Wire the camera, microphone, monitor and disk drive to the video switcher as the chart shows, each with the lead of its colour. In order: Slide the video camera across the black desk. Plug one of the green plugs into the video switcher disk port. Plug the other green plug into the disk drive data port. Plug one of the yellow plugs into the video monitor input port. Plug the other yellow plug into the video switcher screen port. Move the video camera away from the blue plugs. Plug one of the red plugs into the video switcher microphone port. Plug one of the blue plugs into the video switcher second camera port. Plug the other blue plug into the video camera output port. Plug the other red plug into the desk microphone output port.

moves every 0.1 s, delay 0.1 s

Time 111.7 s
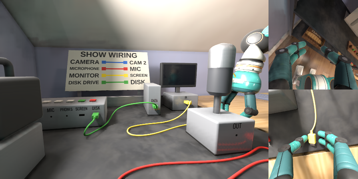C507 R574532342478598500497499600027t500477646i512520647m488522646e625449284 L431594243493571570573456552040t500529645i512472646m488472646e433517135

Rt500505500i500494500m500496501
Rt500505500i500494499m500495500
R500500500t500501500i500498499m500495500
R500496500i500499499m500494500
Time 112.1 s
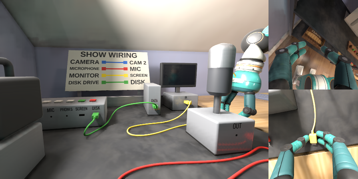C507 R574531342478598500497499600019t500481646i512516647m488520647e625449283 L431594243493571570573456552040t500529645i512472646m488472646e433517135

R500490500t500499499m500495500
R500484500t500503499i500498499m500499499
R499481500t500516494i500489496m500492496
R500487499t500527487i500480492m500483492
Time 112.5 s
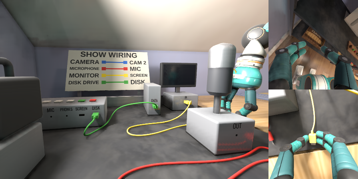C507 R574527342478598500497499600018t500480646i512515647m488516647e626449282 L431594243493571570573456552040t500529645i512472646m488472646e433517135

R500495500t500533481i500474487m500475488
Rt500531482i500473487
Rt500530484
R498498500500499499500t500529484
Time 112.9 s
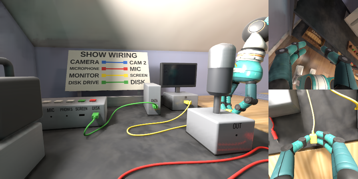C507 R574524342478598500497499600013t500485644i512515646m488516646e626449281 L431594243493571570573456552040t500529645i512472646m488472646e433517135

R490492503502496497500
R479485507505493494500
R463479510509489491500
R450476511512485488500
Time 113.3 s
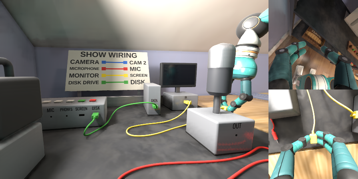C507 R570521344482598502491496600013t500485644i512515647m488516646e624448284 L431594243493571570573456552040t500529645i512472646m488472646e433517135

R443476509514483487500e472486538
R442478505516482488500e468483536
R441481498517482491500e467483532
R441485491517482494500e466485528
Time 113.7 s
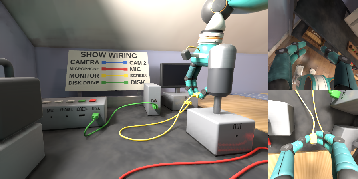C507 R548511348497598520465480592013t500485644i512515647m488516646e613443299 L431594243493571570573456552040t500529645i512472646m488472646e433517135

R442488483515481496500e466486525
R445490478511481498500e466487522
R446492474507479499500e464487520
R446494472504478499500t500528485i500472486m500474488e462487518
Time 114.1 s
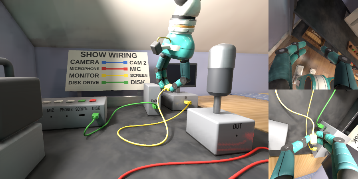C507 R523506342496591540441465573013t500485644i512515647m488516646e598437311 L431594243493571570573456552040t500529645i512472646m488472646e433517135

R446497473502477499500e460489517
R445500474499475499500e459493516
R445504477495473497500e456495515
R446508480492472494500e453499514
